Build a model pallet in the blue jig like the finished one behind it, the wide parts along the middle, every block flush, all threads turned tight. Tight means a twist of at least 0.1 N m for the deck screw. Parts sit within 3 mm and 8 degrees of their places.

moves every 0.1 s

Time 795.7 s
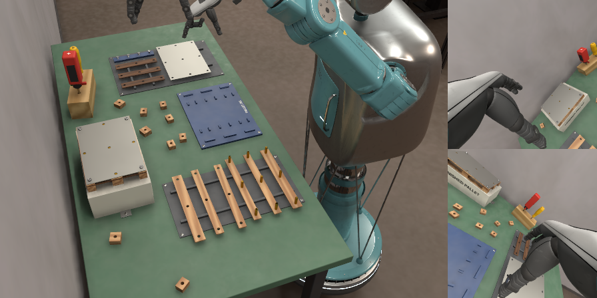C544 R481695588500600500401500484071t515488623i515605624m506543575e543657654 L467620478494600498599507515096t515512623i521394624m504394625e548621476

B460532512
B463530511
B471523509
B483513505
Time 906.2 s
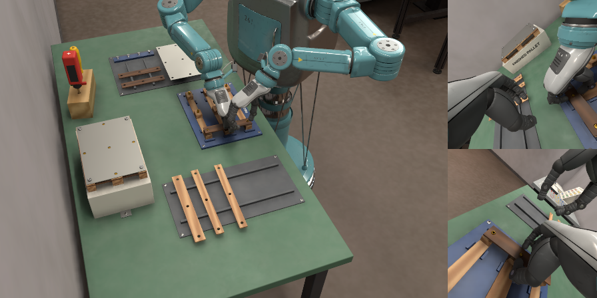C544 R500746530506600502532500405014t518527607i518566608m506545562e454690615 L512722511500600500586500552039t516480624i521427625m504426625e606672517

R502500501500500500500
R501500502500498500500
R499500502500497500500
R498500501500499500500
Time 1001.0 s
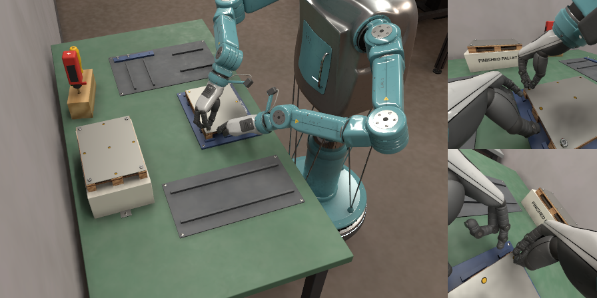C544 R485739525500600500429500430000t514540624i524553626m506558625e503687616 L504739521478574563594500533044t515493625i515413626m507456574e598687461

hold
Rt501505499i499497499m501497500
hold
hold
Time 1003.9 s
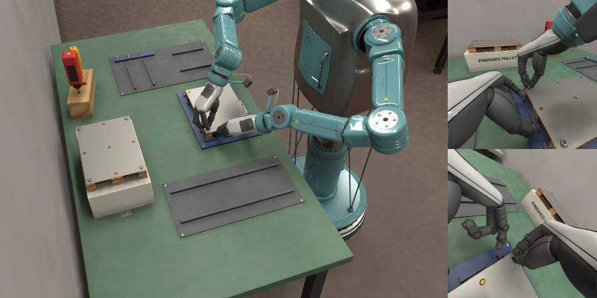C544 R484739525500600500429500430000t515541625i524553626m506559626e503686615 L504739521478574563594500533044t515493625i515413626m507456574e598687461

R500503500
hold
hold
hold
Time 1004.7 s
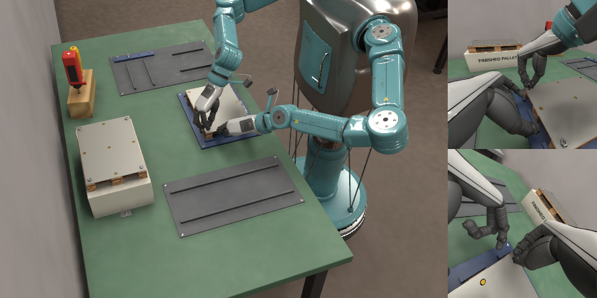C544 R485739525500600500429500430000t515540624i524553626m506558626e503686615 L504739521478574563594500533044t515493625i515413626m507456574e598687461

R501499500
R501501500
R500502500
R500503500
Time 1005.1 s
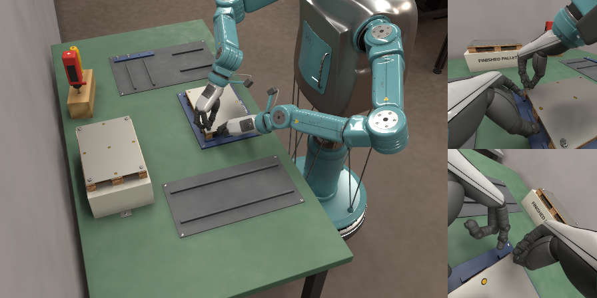C544 R485739525500600500428500430000t515541624i524553626m506558626e503686616 L504739521478574563594500533044t515493625i515413626m507456574e598687461

hold
hold
hold
R500499500
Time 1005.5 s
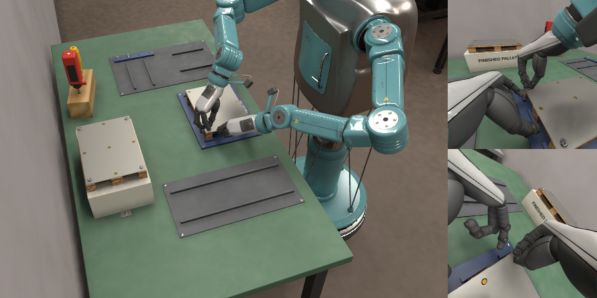C544 R485739525500600500429500430000t515540624i524553626m506558626e503686615 L504739521478574563594500533044t515493625i515413626m507456574e598687461

R500498500
R499498501
R498499502
R498499502
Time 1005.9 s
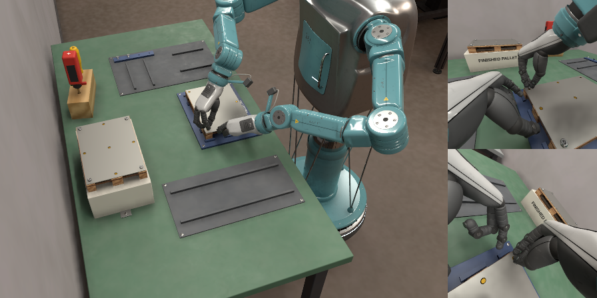C544 R485739525500600500428500430000t515541624i524553626m506558626e503686616 L504739521478574563594500533044t515493625i515413626m507456574e598687461

R499500501
R500502500
R500503500
hold
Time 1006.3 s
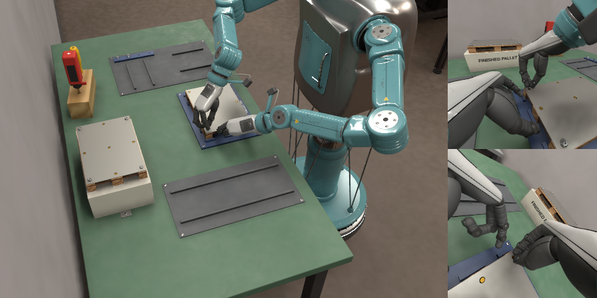C544 R484739525500600500429500430000t515541624i524553626m506558626e503686616 L504739521478574563594500533044t515493625i515413626m507456574e598687461

hold
R500500500
R501498500
R502498499
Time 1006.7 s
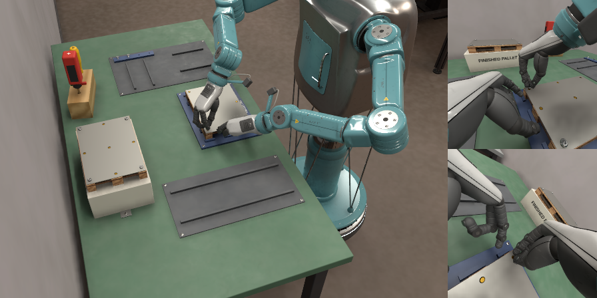C544 R485739526500600500429500430000t515541624i524553626m506558626e503686616 L504739521478574563594500533044t515493625i515413626m507456574e598687461

R502499498
R502500498
hold
R500502500
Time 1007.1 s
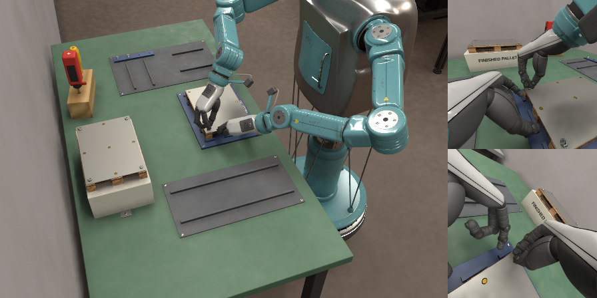C544 R485739525500600500429500430000t515541624i524553626m506558626e503686616 L504739521478574563594500533044t515493625i515413626m507456574e598687461

R500503500
hold
hold
R500499500
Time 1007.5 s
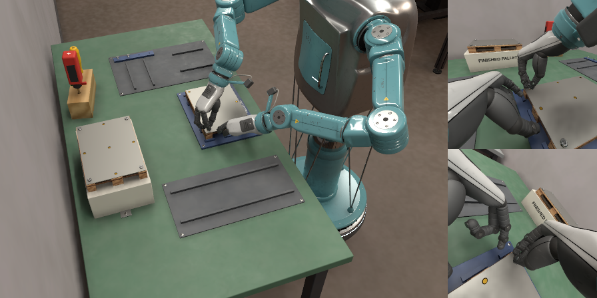C544 R485739525500600500429500430000t515541624i524553626m506558626e503686616 L504739521478574563594500533044t515493625i515413626m507456574e598687461

R500498501
R499498501
R498499501
R498500501
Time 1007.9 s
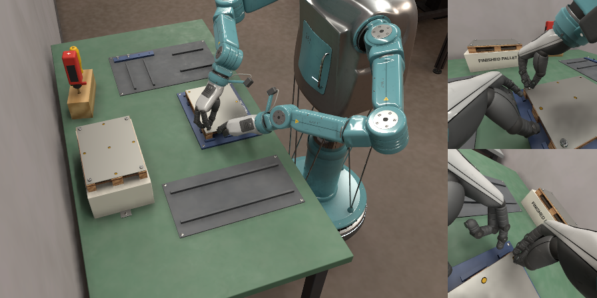C544 R485738525500600500429500430000t515541624i524553626m506558626e503686616 L504739521478574563594500533044t515493625i515413626m507456574e598687461

hold
R500502500
R500503500
hold
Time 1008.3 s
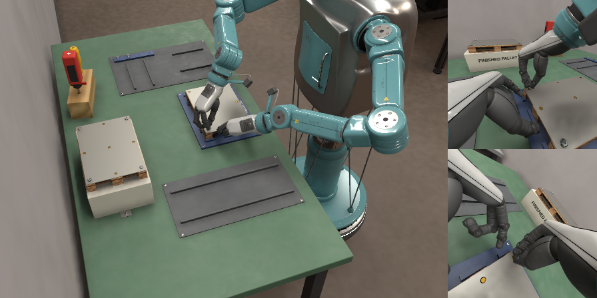C544 R485739525500600500429500430000t515541624i524553626m506558626e503686616 L504739521478574563594500533044t515493625i515413626m507456574e598687461

Rt500504499i499498499
Rt500505499
Ri499498499m500494497
Rt501507498
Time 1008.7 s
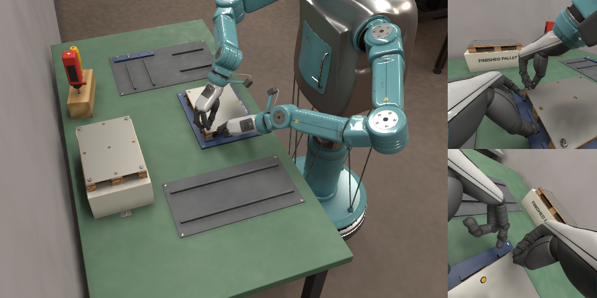C544 R485739525500600500429500430000t515540625i524552625m506558626e503687616 L504739521478574563594500533044t515493625i515413626m507456574e598687461

R500499500
R500498500t500505498i500499500m500496498
R500497498
R500498497
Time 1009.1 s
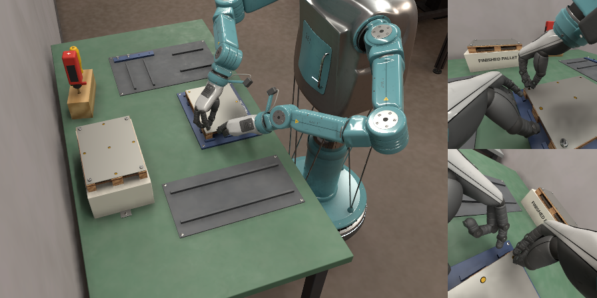C544 R485739525500600500428500430001t515540625i524553626m506558625e503686616 L504739521478574563594500533044t515493625i515413626m507456574e598687461

R500500497
hold
R500502500
R500503500
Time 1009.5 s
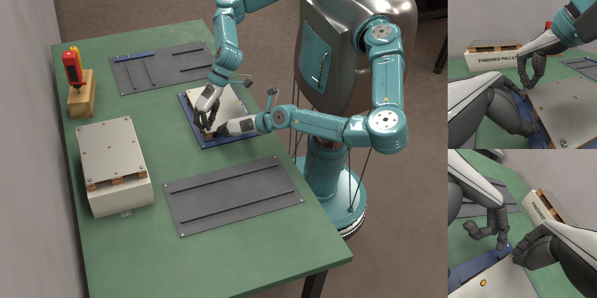C544 R485739524500600500429500430001t515540625i524553626m506557625e503686615 L504739521478574563594500533044t515493625i515413626m507456574e598687461

hold
hold
hold
hold
R500501500
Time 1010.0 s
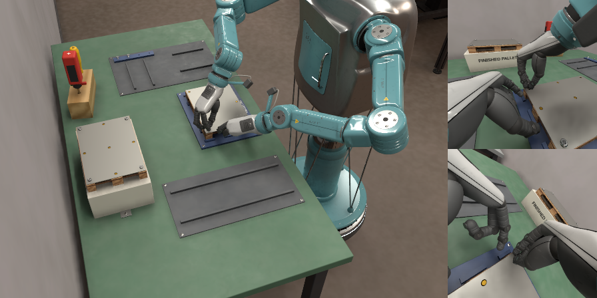C544 R485739524500600500429500430001t515539625i524553626m506557625e503687615 L504739521478574563594500533044t515493625i515413626m507456574e598687461

hold
R500502500
hold
hold
hold
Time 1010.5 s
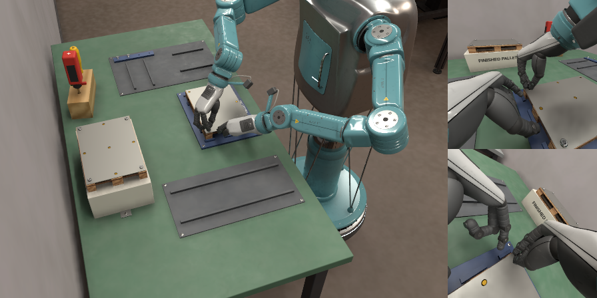C544 R485740524500600500429500430000t515540624i524553626m506557625e503687615 L504739521478574563594500533044t515493625i515413626m507456574e598687461

R500499500
R500497500
R500497500t501505499i499498499m500498500
R501499500t501503499m500499500
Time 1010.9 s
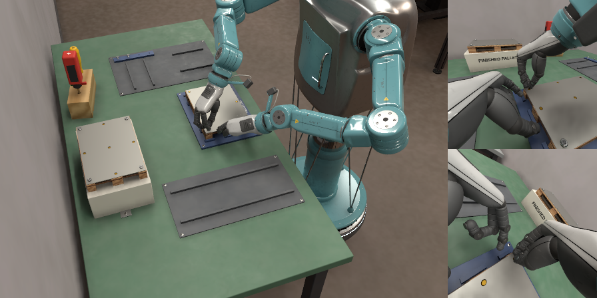C544 R485739524500600500429500430000t515542624i524552625m506556625e503687615 L504739521478574563594500533044t515493625i515413626m507456574e598687461

hold
R500501500t500503499
R500502500
R500502500
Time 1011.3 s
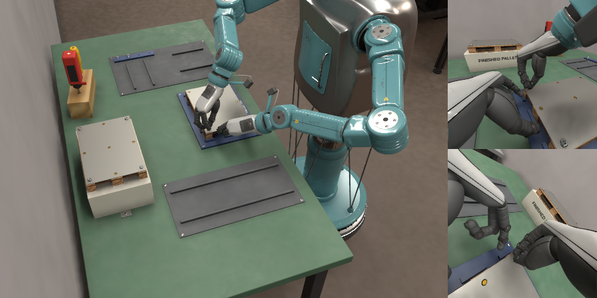C544 R485739524500600500429500430000t515542624i524552625m506556625e503687615 L504739521478574563594500533044t515493625i515413626m507456574e598687461

Rm500498499
hold
hold
R502499504
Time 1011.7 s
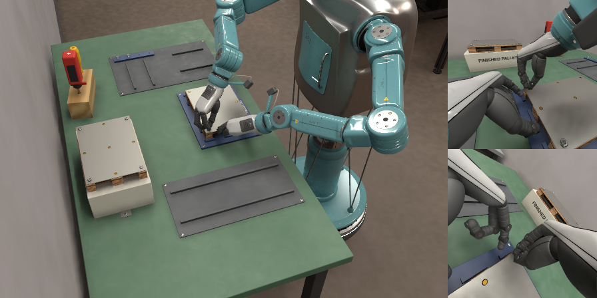C544 R485740524500600500429500430000t515542624i524552625m506556625e503687615 L504739521478574563594500533044t515493625i515413626m507456574e598687461

R504497509
R507496516
R509497521e491497521
R509499523e491497522
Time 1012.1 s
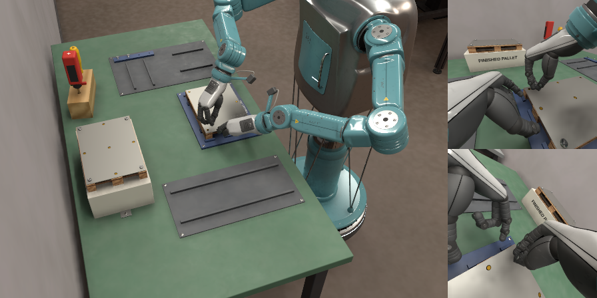C544 R488738531500600500429500430000t515542624i524552625m506556625e501686621 L504739521478574563594500533044t515493625i515413626m507456574e598687461

R509500522
R507501515
R504502509
hold
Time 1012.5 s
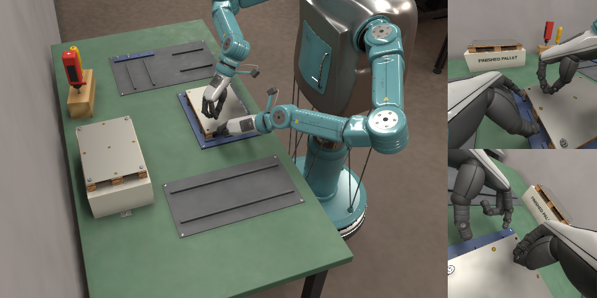C544 R491739537500600500428500430000t515542624i524552625m506556625e499687628 L504739521478574563594500533044t515493625i515413626m507456574e598687461

hold
R500500500
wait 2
Rt500501500i500499500m500499500
Rt500499500i500501500m500501500
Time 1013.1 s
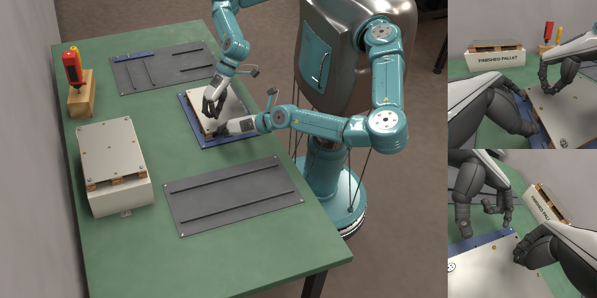C544 R491739538500600500429500430000t515542624i524552625m506556625e498687628 L504739521478574563594500533044t515493625i515413626m507456574e598687461

Rt500499500i500502500m500502500
Rt500498500
hold
Rt500498500i500502500
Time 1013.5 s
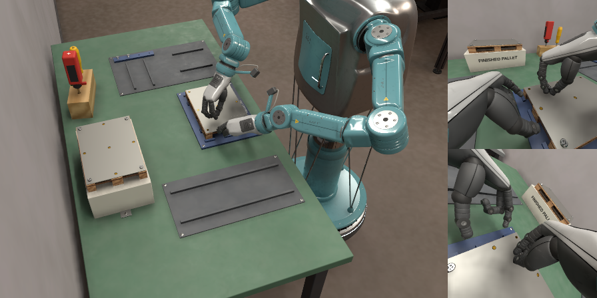C544 R491739538500600500429500430001t515540624i524554625m506558625e498687628 L504739521478574563594500533044t515493625i515413626m507456574e598687461

Rt500498500i500502500m500499500
Ri500502500m500498500
hold
Rt500499500i500501500
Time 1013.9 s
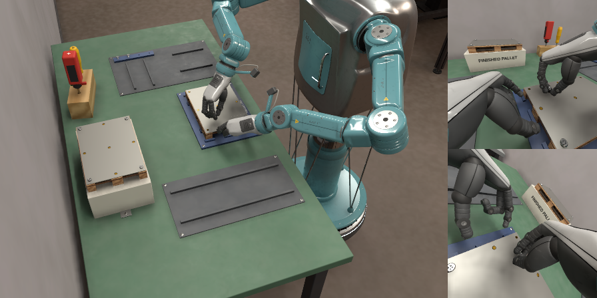C544 R491739538500600500429500430003t515538624i524556625m506557625e498687628 L504739521478574563594500533044t515493625i515413626m507456574e598687461

hold
hold
hold
hold
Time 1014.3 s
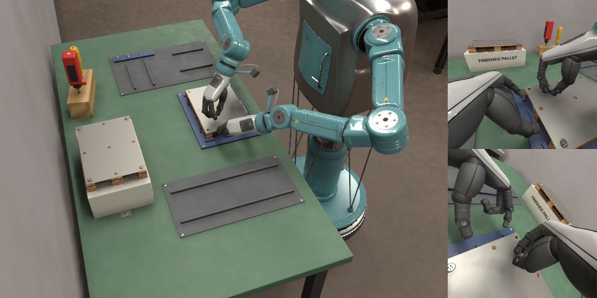C544 R491739538500600500429500430004t515537624i524556625m506556625e498687628 L504739521478574563594500533044t515493625i515413626m507456574e598687461

R499500498500499500500
R498499495500497500500
R497499491500495500500
R495499488500494500500
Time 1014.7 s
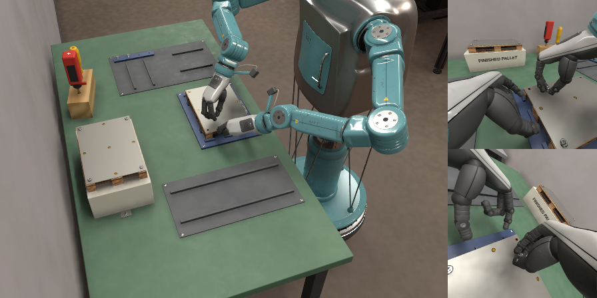C544 R490739536500600500431500427004t515537624i524556625m506556625e499686627 L504739521478574563594500533044t515493625i515413626m507456574e598687461

R494500485500492500500
R493500483500491500500
R493501482499491500500
R493501484499492500500
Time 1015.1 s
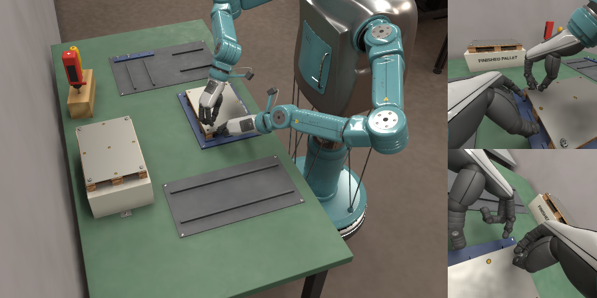C544 R487739529500600500441500419004t515537624i524556625m506556625e500686622 L504739521478574563594500533044t515493625i515413626m507456574e598687461

R495502488500493500500
R497502491500495501500
R498503495500497501500
R499503497
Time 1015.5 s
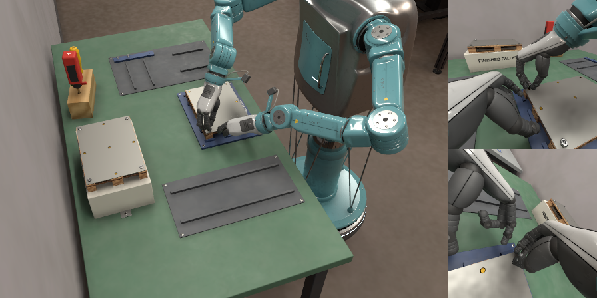C544 R485740525500600500447500415004t515537624i524556625m506556625e502687618 L504739521478574563594500533044t515493625i515413626m507456574e598687461

hold
hold
hold
R500501501
R500502501
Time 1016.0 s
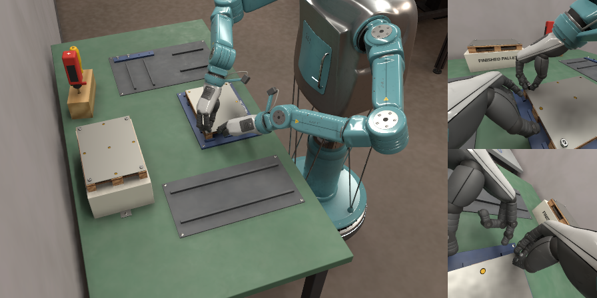C544 R485740525499600500447500415004t515537624i524556625m506556625e502687618 L504739521478574563594500533044t515493625i515413626m507456574e598687461

R500502500
R500502500
R500502500
hold
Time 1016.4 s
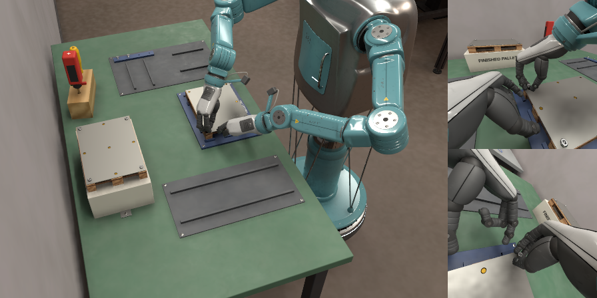C544 R485741525499600500447500415004t515537624i524556625m506556625e502687618 L504739521478574563594500533044t515493625i515413626m507456574e598687461

hold
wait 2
R500500500
R501500501
hold
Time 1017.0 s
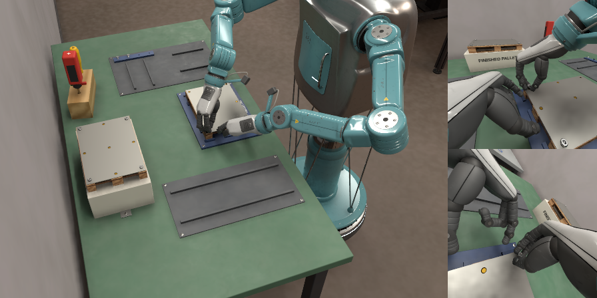C544 R485741525500600500447500415004t515537624i524556625m506556625e502687618 L504739521478574563594500533044t515493625i515413626m507456574e598687461

R502500502
R502500502
hold
hold
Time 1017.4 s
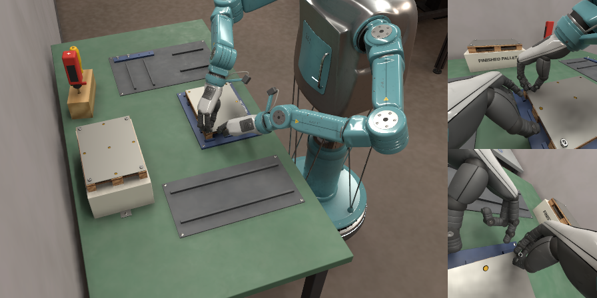C544 R486741525499600500447500415004t515537624i524556625m507557625e502687619 L504739521478574563594500533044t515493625i515413626m507456574e598687461

hold
R499500500
R497500500
R497500499
